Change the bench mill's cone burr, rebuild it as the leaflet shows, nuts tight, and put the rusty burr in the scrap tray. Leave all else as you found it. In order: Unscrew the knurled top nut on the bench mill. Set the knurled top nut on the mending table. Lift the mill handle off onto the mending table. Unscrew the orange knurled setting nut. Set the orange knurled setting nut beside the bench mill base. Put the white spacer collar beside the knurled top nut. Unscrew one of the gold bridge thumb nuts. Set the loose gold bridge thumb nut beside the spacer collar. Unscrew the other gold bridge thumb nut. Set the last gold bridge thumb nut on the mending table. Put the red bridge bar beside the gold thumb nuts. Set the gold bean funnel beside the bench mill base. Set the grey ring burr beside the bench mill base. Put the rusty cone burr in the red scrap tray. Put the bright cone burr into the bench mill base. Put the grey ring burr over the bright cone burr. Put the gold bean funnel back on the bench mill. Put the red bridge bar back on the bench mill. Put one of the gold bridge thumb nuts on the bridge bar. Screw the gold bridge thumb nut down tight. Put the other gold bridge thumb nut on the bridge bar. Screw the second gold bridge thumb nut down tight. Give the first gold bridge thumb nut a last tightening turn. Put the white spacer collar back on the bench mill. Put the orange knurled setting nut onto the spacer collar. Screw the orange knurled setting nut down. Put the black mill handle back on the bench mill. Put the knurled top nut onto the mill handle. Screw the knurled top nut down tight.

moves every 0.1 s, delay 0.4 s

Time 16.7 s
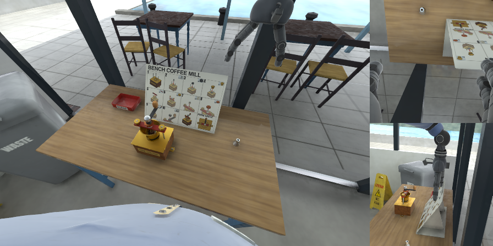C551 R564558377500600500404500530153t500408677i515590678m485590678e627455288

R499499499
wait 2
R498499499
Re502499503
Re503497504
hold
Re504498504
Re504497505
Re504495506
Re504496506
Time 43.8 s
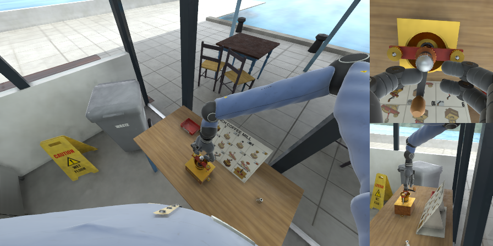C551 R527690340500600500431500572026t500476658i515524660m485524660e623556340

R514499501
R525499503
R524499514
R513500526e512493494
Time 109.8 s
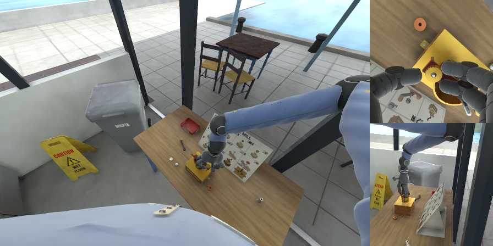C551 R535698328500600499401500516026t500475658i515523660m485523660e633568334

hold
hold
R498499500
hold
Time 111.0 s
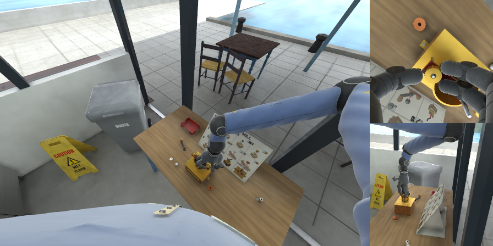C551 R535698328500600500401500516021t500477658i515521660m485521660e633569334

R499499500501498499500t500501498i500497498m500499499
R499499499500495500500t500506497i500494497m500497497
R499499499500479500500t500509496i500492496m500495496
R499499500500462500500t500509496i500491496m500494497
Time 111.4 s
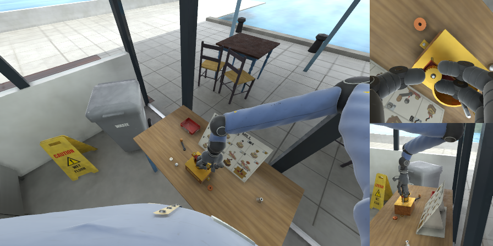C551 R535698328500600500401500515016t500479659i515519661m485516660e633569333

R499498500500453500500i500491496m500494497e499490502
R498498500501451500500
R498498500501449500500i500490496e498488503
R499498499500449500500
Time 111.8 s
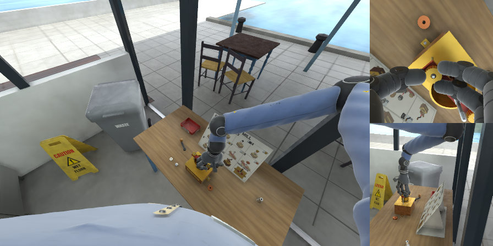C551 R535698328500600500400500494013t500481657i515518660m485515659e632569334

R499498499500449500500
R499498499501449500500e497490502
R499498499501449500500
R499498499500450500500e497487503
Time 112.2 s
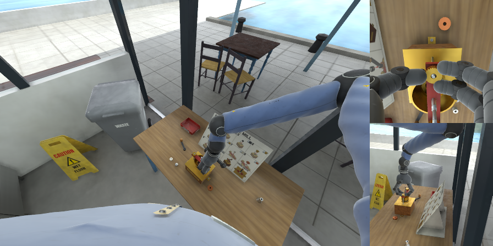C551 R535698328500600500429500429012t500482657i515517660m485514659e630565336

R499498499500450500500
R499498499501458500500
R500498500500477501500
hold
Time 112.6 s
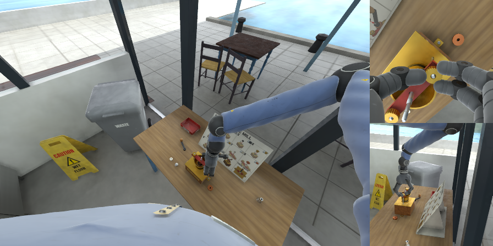C551 R534698328500600500495500400012t500482657i515517660m485514659e628561338

R500499500500500500500
hold
hold
Rt500504498i500496498m500497499
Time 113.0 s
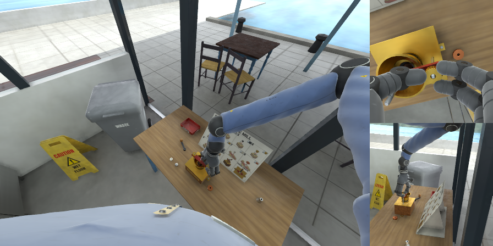C551 R534698328500600500542500409012t500482657i515516660m485514659e626558339

R500498500500502500500t500501500i500499500m500499500
Rt500499500i500501500m500501500
R500499500500506500500t500497500i500502500m500502500
R500499500500522500500t500496499i500504499m500504499e505504496
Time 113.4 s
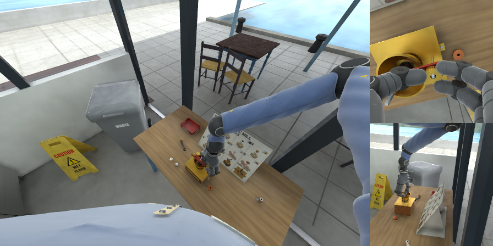C551 R534698328500600500542500409011t500482657i515516660m485514659e626558339

R500499500500540500500t500494500i500506499m500507499
R500499500499549500500t500497501i500505500m500507500e508509494
R500499499499550500500
R499499499500550500500m500502501
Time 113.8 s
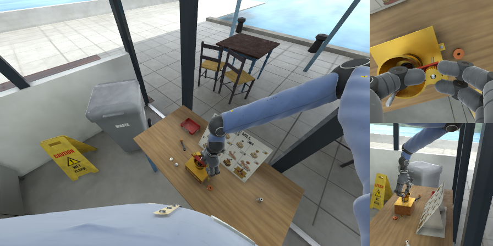C551 R534698328500600500535500406016t500479658i515518660m485517660e626558339

R499499499500550500500e508509494
R502499496499541500500
R508499490500521499500m500499500
R506499481500506499500
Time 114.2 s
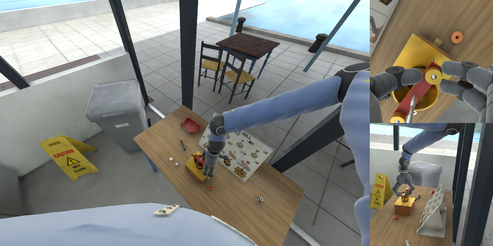C551 R535697328500600500467500405026t500475658i515523660m485524660e629561337

R493499475
R486499482
R492499503
R497499520
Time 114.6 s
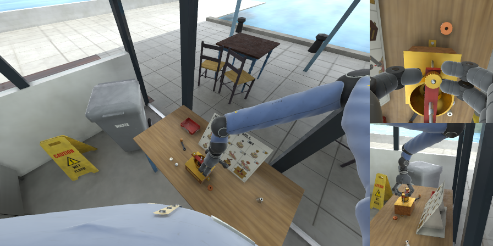C551 R537698326500600500428500430026t500475659i515523660m485524660e632564335

R491499524
R480499517e484498510
R472499505e477501514
R479499501
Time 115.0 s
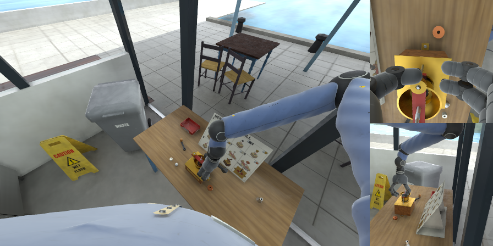C551 R535698322501600500428500430026t500475659i515523660m485523660e629566337

R501499507t500504498
R523498507
R533498490t500501500
R523499474t500499501e526500484
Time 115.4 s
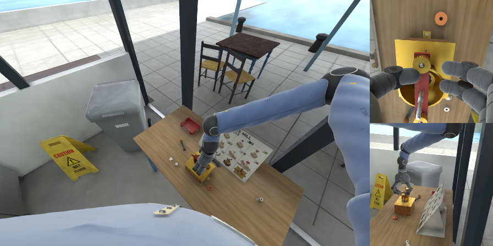C551 R527698328500600500428500430028t500473660i515523660m485523660e623565339

R499499469e502504499
R486499481t500499500
R490499503
R496499520
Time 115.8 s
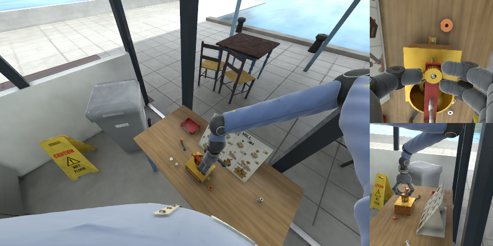C551 R536697327500600500428500430025t500476658i515523660m485524660e630564336

R491499524
R480499517
R472499505t500503499
R479498501t500504499
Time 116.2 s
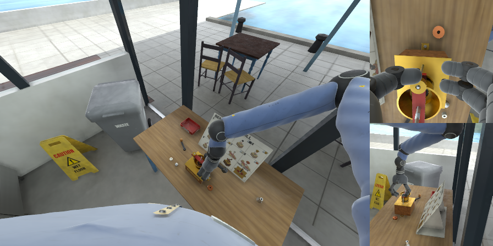C551 R535698322501600500428500430027t500474659i515523660m485524660e629566337

R502499508e506495497
R523499507t500503499
R533499490t500501500
R523498474t500499500
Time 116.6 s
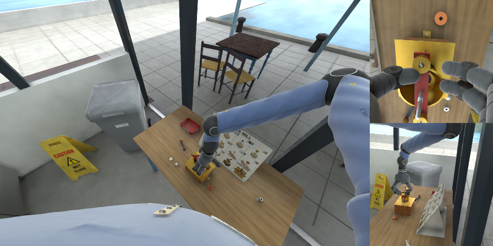C551 R527698328500600500428500430029t500473659i515523660m485523660e623566339

R500498469
R486499480
R490500503e494499504
R496499520
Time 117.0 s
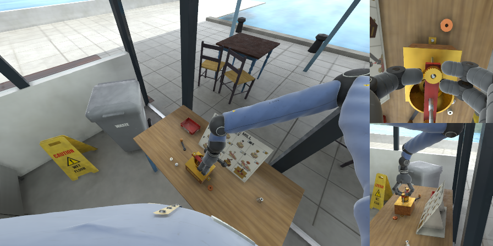C551 R536698327500600500428500430025t500476658i515523660m485524660e630564336

R491499525
R480499517
R472499505
R479498501t500503499
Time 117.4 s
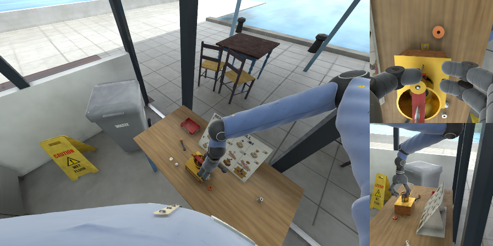C551 R535698322501600500428501430027t500475658i515524660m485524660e629566337

R501499507t500504499
R520499510t500503499e525493487
R524499499t500501500e528494485
R516499491t500499500
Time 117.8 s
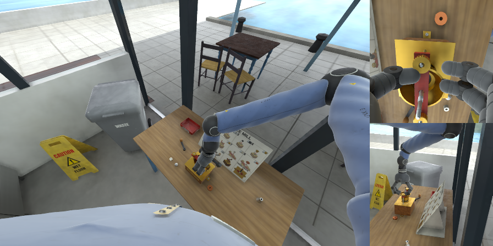C551 R527697328500600500428500430029t500473659i515524660m485523660e623565339

hold
hold
R497498500
hold
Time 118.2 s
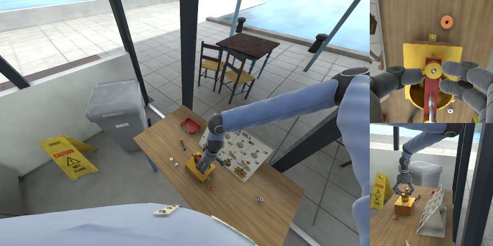C551 R534697329500600500428500430025t500476658i515524660m485523660e629564337

hold
hold
R500499498
hold
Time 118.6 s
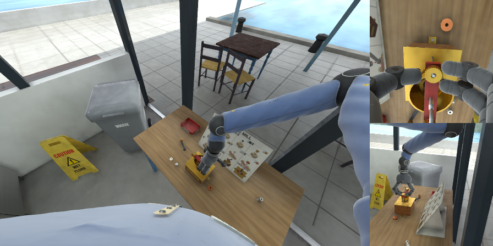C551 R535697328500600500429500430026t500475658i515524660m485523660e630564336

hold
hold
R506499493
R510499485
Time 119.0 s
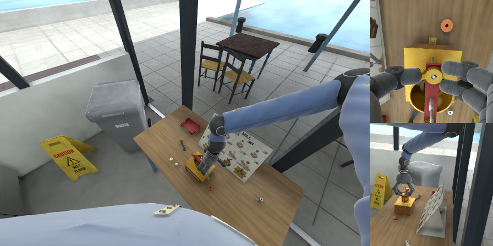C551 R535697328500600500428500430026t500475658i515524660m485523660e630564336

R500499477
R487499476
R488499493e492503505
R496499515e503495500
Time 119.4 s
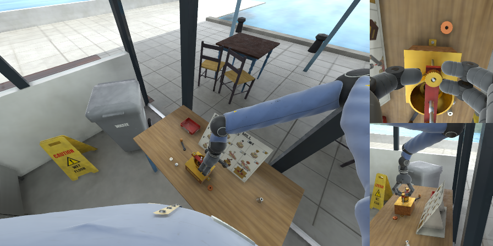C551 R537697326500600500428500430027t500475658i515524660m485524660e631564335

R495499523e501493501
R485499521
R475499509
R473499501t500503500
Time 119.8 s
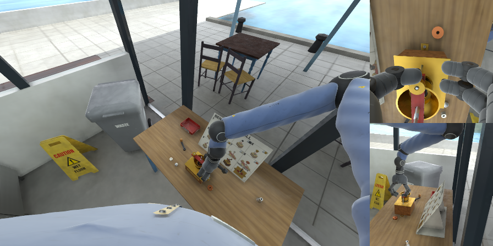C551 R534697321500600500429500430026t500475658i515524660m485524660e629566337

R492499504t500504499
R515499509t500505499
R531498498
R529499479t500500499e532497481
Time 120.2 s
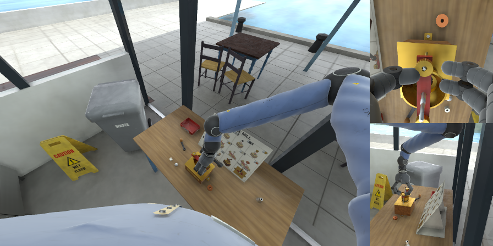C551 R528697328500600500428500430030t500471659i515524660m485523660e624565339

R509499470t500499500
R489499473
R487499494
R495499515
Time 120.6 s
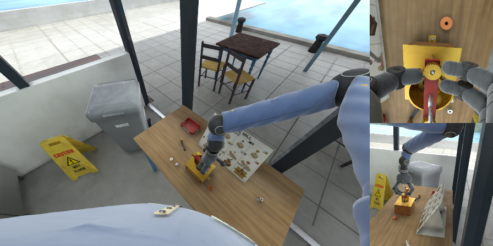C551 R536697328500600500428500430025t500476659i515524660m485523660e630564336

R495499523
R485499521
R475499509e481500513
R473498501e480501513
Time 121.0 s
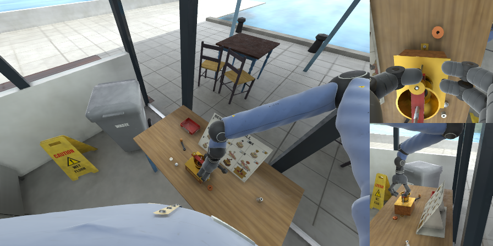C551 R534698321501600500429500430026t500476658i515524660m485524660e629566337

R491498504t500504499e498499502
R515499509t500505498e519496489
R531499498e534496480
R530499479t500500499e532499480
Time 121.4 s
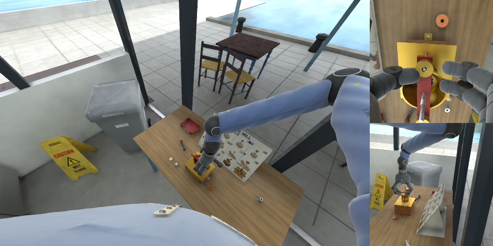C551 R528697328500600500428500430030t500471660i515524660m485523660e625565338

R509499470t500499500e514504492
R489499473e493506505
R486499494
R494499515
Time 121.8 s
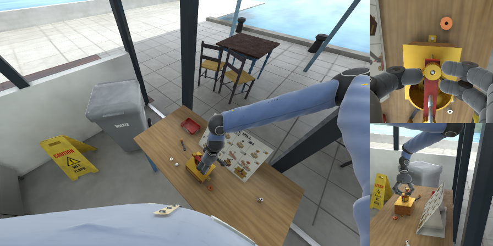C551 R536697328500600500428500430025t500476658i515524660m485523660e629564336

R495499523
R485499521
R476499509t500502500
R473498501
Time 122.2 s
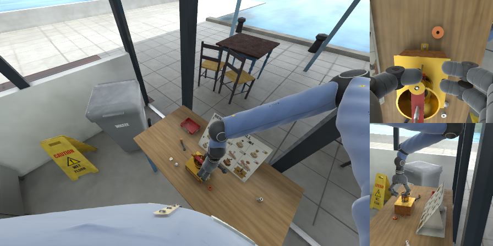C551 R534697321501600500429500430026t500475658i515524660m485524660e629565337

R491498504t500504499
R514499509t500505499e518494490
R529499494e532493482
R527499476t500500499
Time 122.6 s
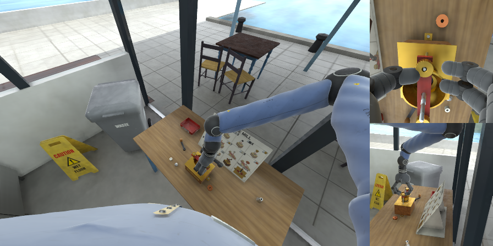C551 R528697328500600500428500430030t500471660i515524660m485523660e625565338

R510499483t500499500
R492499502
R480499512
R478499511
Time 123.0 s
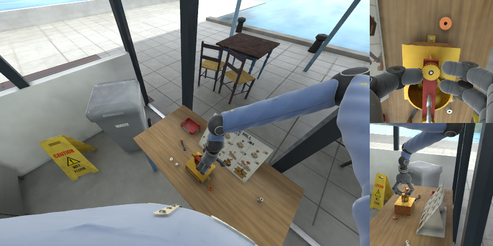C551 R535697327500600500428500430025t500476659i515524660m485523660e629564337

R476499504
R479499497
R498499502t500503499
R518499510e523494488
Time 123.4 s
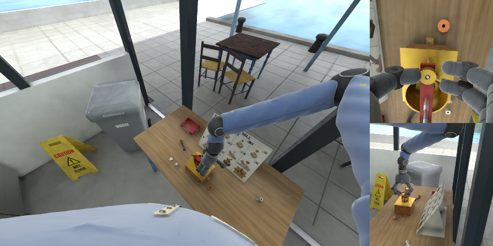C551 R532697327500600500428500430028t500473659i515524660m485523660e628565337

R524499505t500502499e528493485
R517499494e521498488
R506499492t500499500e511500494
R500499496t500499500
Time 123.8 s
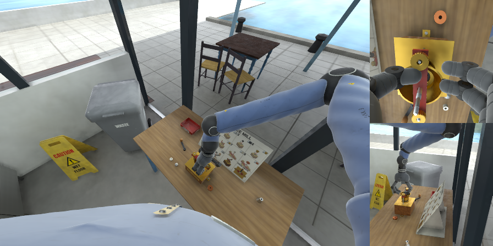C551 R529697329501600500429500430026t500475659i515524660m485523660e624566340

hold
hold
hold
hold
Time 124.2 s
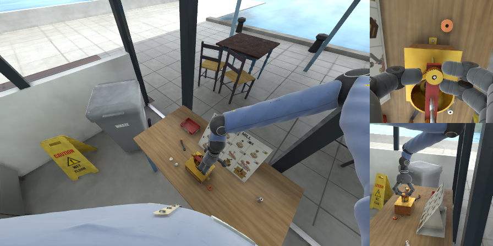C551 R535697328500600500428500430026t500475658i515524660m485523660e630564336

R506499492
R509499485
R499499477
R487499477
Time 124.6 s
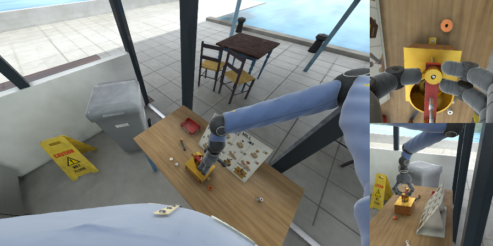C551 R535697328500600500428500430027t500475658i515524660m485523660e630564336

R489499494
R497499515e502494500
R495499523
R485499521
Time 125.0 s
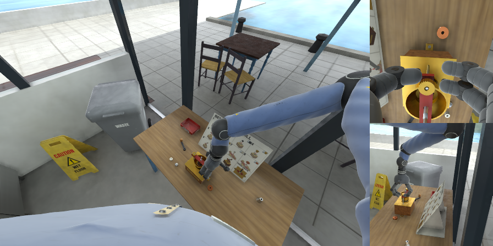C551 R536697322500600500428500430027t500475658i515524660m485524660e632565335

R475499509
R474498500t500503500
R492498504t500504499
R515499510t500505499
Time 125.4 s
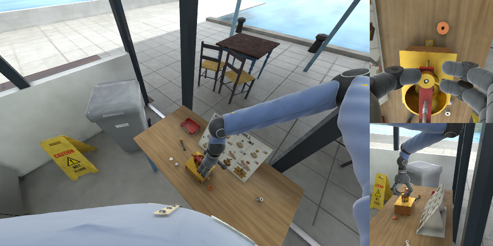C551 R533697326500600500428500430029t500473659i515524660m485523660e629564337

R530499498t500503499e533494481
R529499479t500500499e532497481
R509499470t500499500e513504492
R489499473e493506505
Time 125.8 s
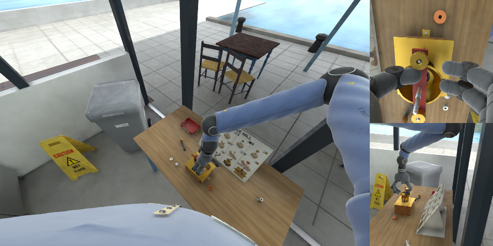C551 R529697329501600500429500430027t500475659i515524660m485523660e623565340

R487499494
R495499515
R495499523
R485498521
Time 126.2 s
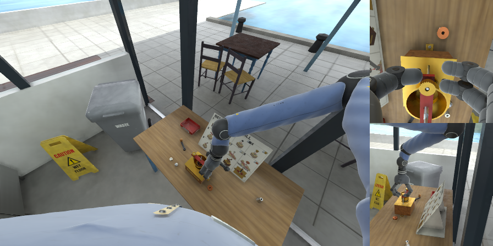C551 R535697322500600500428500430026t500476658i515524660m485524660e631564335

R475499509
R473499501t500503499
R491499504
R515499509t500505498
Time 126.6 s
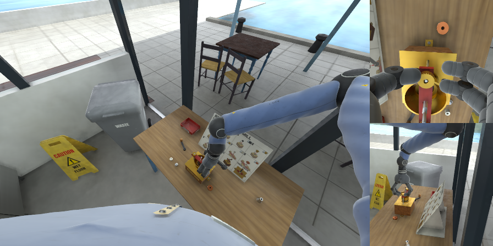C551 R533697326500600500428500430029t500473659i515524660m485523660e629565336

R531498498e535494480
R530499479t500500499e532496481
R509499470t500499500
R489499474
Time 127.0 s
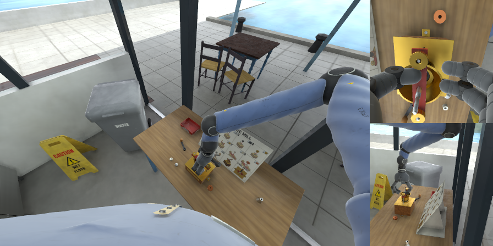C551 R529697329501600500429500430027t500475659i515524660m485523660e623565340

R487498494
R495499515
R495499523
R485499521t500500501
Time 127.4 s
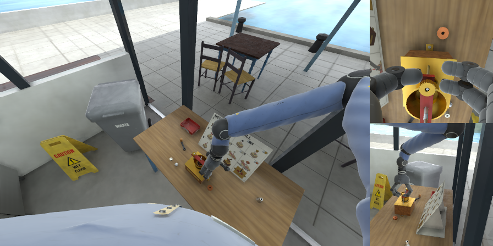C551 R535697322500600500428500430026t500475658i515524660m485524660e631564335

R475499509e479500513
R473499501t500503500
R491499504t500504499
R514499510500503500500t500505498
